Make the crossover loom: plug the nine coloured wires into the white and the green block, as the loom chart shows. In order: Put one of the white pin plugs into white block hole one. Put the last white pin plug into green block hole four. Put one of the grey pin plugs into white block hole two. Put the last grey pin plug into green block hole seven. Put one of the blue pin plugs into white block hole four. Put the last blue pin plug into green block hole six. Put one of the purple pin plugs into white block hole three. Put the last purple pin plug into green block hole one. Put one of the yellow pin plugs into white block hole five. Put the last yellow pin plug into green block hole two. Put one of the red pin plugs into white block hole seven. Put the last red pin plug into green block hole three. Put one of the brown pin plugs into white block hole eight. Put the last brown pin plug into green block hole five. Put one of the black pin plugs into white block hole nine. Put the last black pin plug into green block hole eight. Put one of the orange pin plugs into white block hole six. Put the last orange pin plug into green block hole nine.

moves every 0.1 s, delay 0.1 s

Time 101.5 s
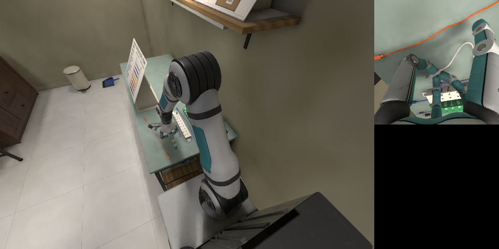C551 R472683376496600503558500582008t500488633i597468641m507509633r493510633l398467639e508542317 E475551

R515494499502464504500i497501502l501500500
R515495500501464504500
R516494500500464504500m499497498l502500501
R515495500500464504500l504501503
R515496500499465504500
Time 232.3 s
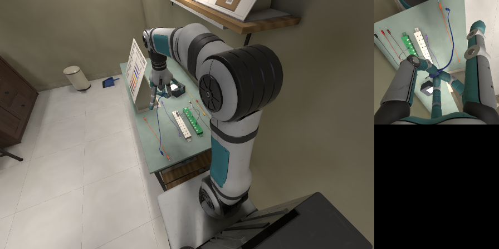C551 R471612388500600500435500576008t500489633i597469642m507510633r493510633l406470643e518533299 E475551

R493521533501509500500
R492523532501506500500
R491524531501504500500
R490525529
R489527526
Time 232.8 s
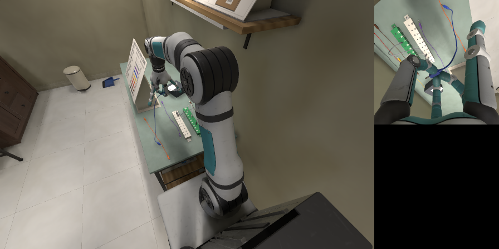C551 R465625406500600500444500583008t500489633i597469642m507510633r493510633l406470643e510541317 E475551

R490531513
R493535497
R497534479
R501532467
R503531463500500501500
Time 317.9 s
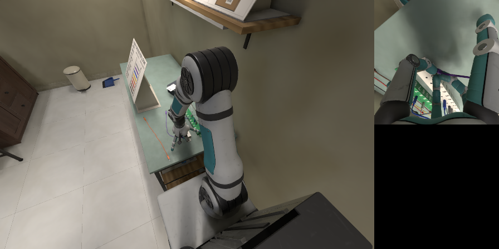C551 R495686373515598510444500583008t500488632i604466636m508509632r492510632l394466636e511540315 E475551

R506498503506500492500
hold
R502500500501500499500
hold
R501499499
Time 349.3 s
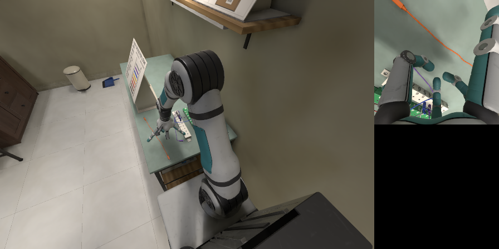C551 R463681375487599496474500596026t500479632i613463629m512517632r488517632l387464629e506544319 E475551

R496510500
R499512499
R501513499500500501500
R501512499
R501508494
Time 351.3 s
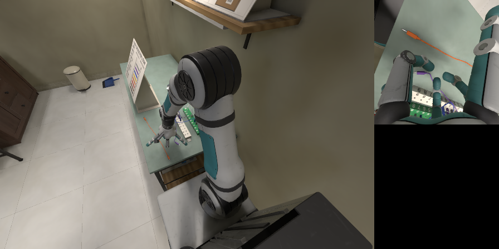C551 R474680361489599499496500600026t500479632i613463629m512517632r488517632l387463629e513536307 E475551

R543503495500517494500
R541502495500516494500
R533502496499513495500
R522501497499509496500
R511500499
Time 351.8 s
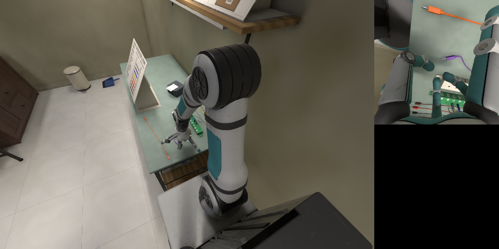C551 R495681359498600500525501597026t500479632i613463629m512517632r488517632l387463629e518535306 E475551

R504500499500501499500
hold
hold
hold
R494502503500507500500
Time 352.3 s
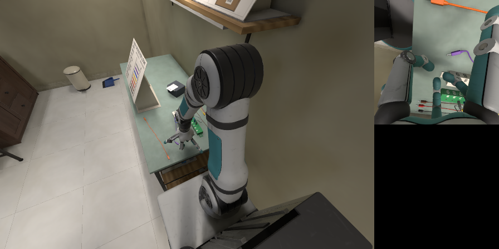C551 R497682359500600500527500596026t500479632i613463629m512517632r488517632l387463629e518535306 E475551

R486504507500514500500
R480507511500520500500
R477509512500524500500
R480512510500521501500
R485514507501515501500l500501500
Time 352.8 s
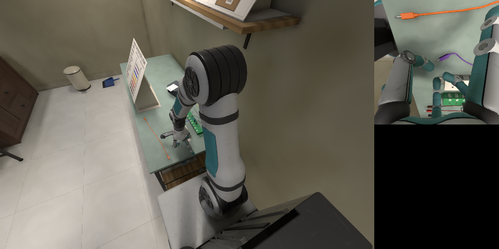C551 R487685363501600499557500582026t500479632i613463629m512517632r488517632l387463629e512539313 E475551

R493517504501508500500
R499518501
R501514500500500501500
R501509499t500502500m499499500r501498500
R502505499t500505500m497497500r502496500
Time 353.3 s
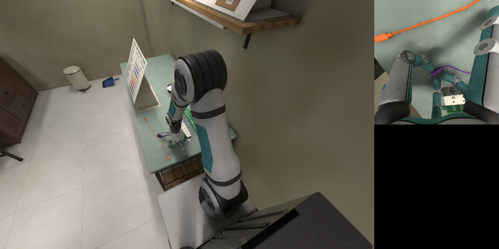C551 R484694365500600499566500575026t500479632i613463629m512517632r488517632l388464629e508544320 E475551

Rr502496500
R501500499t500504501m497497501r502496501
Rt500504501m498497501r502496501
Rt500504500m498496500r503496500
Rt500505500m497496500r503496500
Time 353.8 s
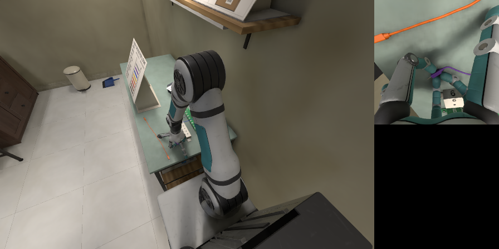C551 R484695365500600500566500576013t500486633i613463629m509512633r491512633l387464629e508544320 E475551

Rt500501500m497496500r501500500
Rm500500501
Rt500502498i499500501m499499498r502498498l502500501
Rt500503498i496501503l506501505
Ri494502505l506502505
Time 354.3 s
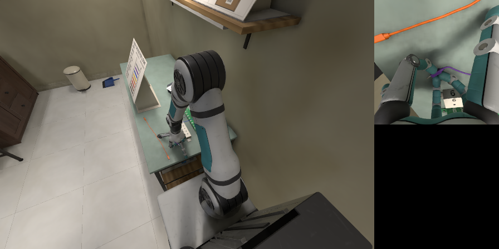C551 R484695365500600500566500576009t500488632i612463630m507510632r493511632l389464630e508544320 E475551

Ri494502505m499498499l505502504
Ri494502505l506502504
hold
R501499500i494502505r501497498
R501492500t500503498i494502505
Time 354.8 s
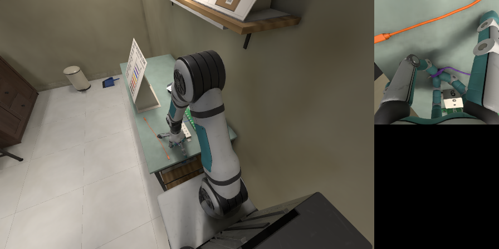C551 R484695365500600499566501576008t500488632i607465634m507510632r493511632l394466634e508544320 E475551

R501484499500502500500i494502505l504501503
R500482495500509500500i497501502m499498498l503501503
R499485491500518500500i499500500l504501503
R497490486500529500500l505502503
R495494483500537500500l506502504
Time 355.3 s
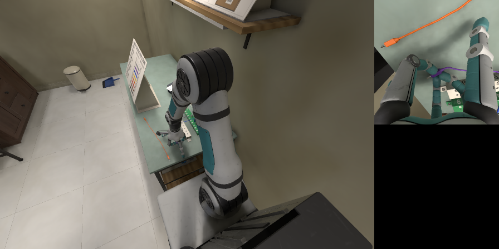C551 R483688362500600500580501560008t500489632i599468641m507510632r493510632l400467639e510540313 E475551

R494495482500540500500
R495496481500541500500l504501503
R494497480500541500500
R492498479499540500500
R491499480499538500500
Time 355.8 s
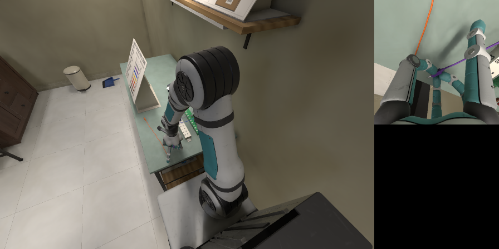C551 R479686352500600500599500487008t500489632i597468642m508510632r493511632l406469643e510537307 E475551

R493499481500534500500
R495499486500526500500
R497499491500517500500m498499499r501499499
R499499496500508501500
R500499499t500500502i516495487m499500502r501500502l481494486
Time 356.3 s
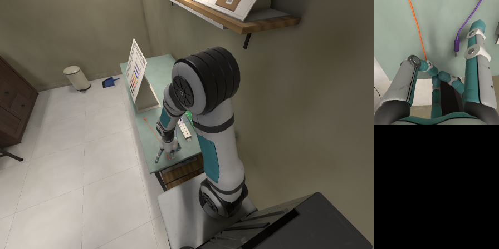C551 R476686345500600500581500442004t500491630i597468642m507509631r493508631l406469643e509536304 E475551

R501499500500500500500t500502502m498498502r502498502
Rt500503502m497497501r503498501
Rt500504500m496496500r504496500
Rt500501500m496496501r504497501
Rt500502498i501500499m497497497r503498497l501500501
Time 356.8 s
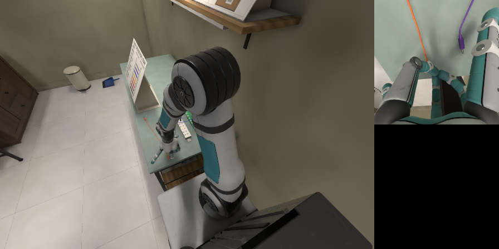C551 R476686345500600500581500441000t500494633i611464631m506507635r493506634l388463630e509536304 E475551

Rt500503498i499501501m496497496r504498496l504502504
Ri498501502r504498496l505502505
hold
R501491500t500500499m498500498r502500498l501500501
R501479500t500493500i502499498m502505499r498505499l498499498
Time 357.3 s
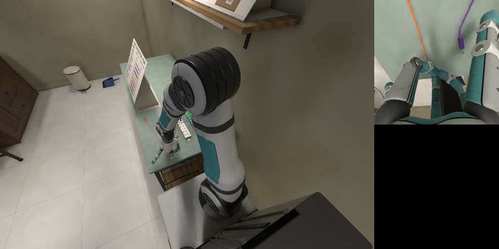C551 R476685345500600500581500441000t500494633i608465633m506506634r494506634l392465634e510536302 E475551

R504470501500493500500t500486500i504499496m506510499r495510499l496499496
R508467505500482500500t500487500m506510499r495510499
R511475509500472500500t500492500m504507500r496507500
R513488511500464500500l498499498
R515496513500460500500l495498496
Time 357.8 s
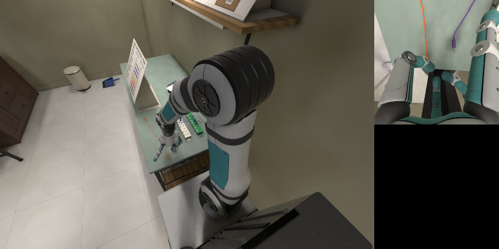C551 R479671348500600500596500471024t500480632i609465633m512516633r488516632l392465633e518532294 E475551

R515499513500459500500
R515500512500459499500
R515502512500459499500
R513509511500464500500
R510519509500471500500
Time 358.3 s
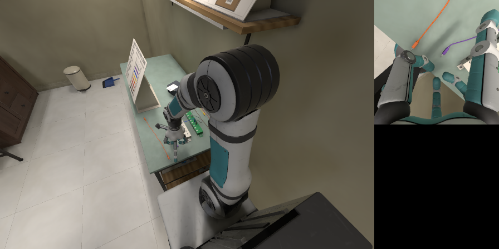C551 R486672355500600500589500546025t500479632i609465633m512517633r488517632l387463629e519533298 E475551

R507522506500482500500
R503519502
R501511499
R501504499
hold
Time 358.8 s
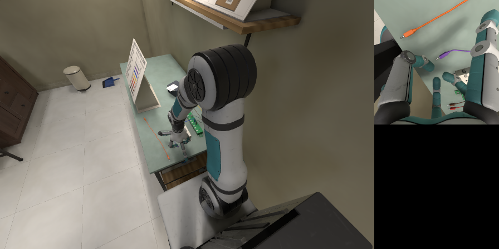C551 R488681357500600499576500564025t500479632i609465633m512517633r488517632l387463629e515535305 E475551

hold
R495509506
R490520512
R490525512500501500500
R493524509
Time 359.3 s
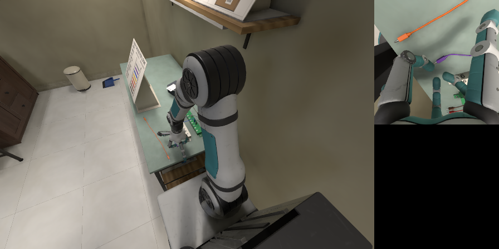C551 R485687360500600499577500564025t500479632i609465633m512517633r488517632l387463629e510540314 E475551

R497519504
R500512500
R501505499
Ri502499498
hold
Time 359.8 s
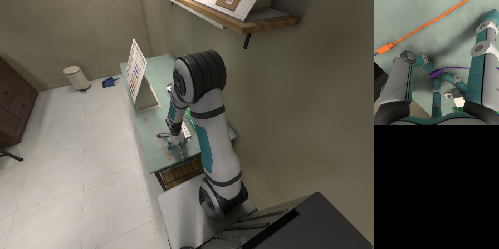C551 R484695362500600500577500564025t500479632i609465633m512517632r488517632l387463629e507543319 E475551

Rt500501500i504498496m499499500r501499500
Rt500505500m497496500r503496500
hold
Rt500504500m498496500r503496500
Rt500504501i502500498m498496501r503497501
Rt500504501m498497501r503497501
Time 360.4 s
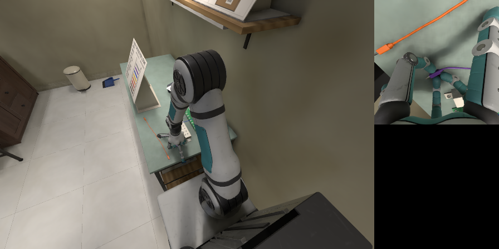C551 R484695362500600500577500564014t500485632i611464631m509512632r491512632l387463629e507543319 E475551

Rt500504501m497497501r503496501
Rt500501500m497496500r503496500
Rt500501499m499499499r500499499
Rt500503497i500500499m499498497r501498497l505502504
Ri498500502l506502505
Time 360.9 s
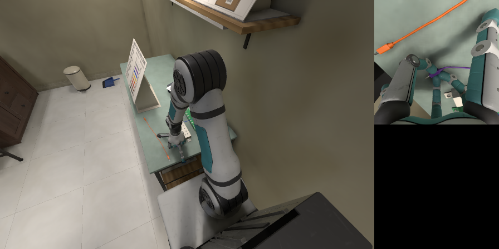C551 R484695362500600500577500564008t500487633i610465632m507510633r493510633l387463629e507543319 E475551

Ri497501502l506502505
Rt500503499i497501502m498498499l505502504
Ri496501503l505502504
Ri494502505l505502504
R502499499i494502505l506502504
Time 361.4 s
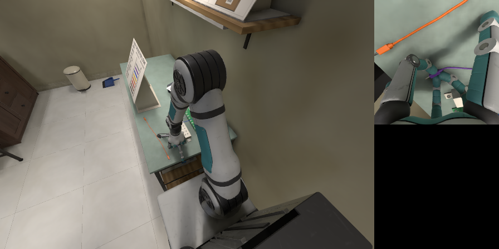C551 R484695362500600500577500564008t500488632i608465634m507510632r493510632l394466635e508543319 E475551

R501491502t500503498m498497498r502497498l506502504
R500481505i494502504l506502504
R500476507500501500500i496501503l505501503
R500474508i496501502l505501503
R499468513500502500500i496501503l505501503
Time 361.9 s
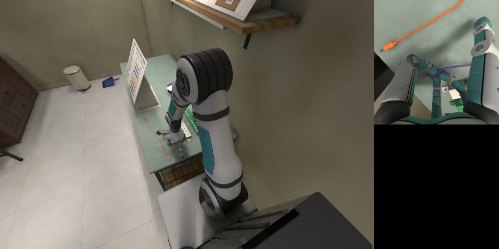C551 R483687364500600500578500563008t500488632i601467639m507510633r493510632l402468640e511539313 E475551

R499463518500503500500
R499460520500504500500i497501502l503501502
R498460520500504500500i500500499
R498460521500503500500
R498461521500502500500i499500500
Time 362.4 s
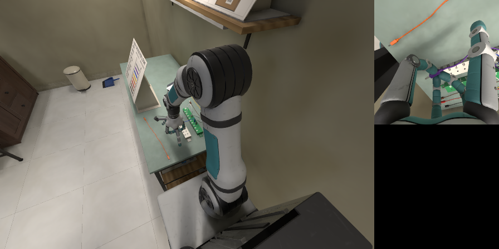C551 R482666375500600500581500558008t500488632i597469641m507510633r493510632l406469643e516535306 E475551

R497464521500502500500i496501502
R497467521
R497468521
R496469522
R496469522
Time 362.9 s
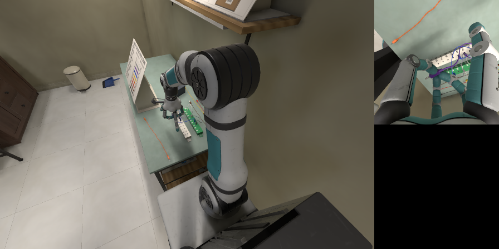C551 R480647387500600500583500556008t500488632i594469643m507510633r493510632l407469643e517535306 E475551

R497470521
R498475517
R499481513
R500489507
hold
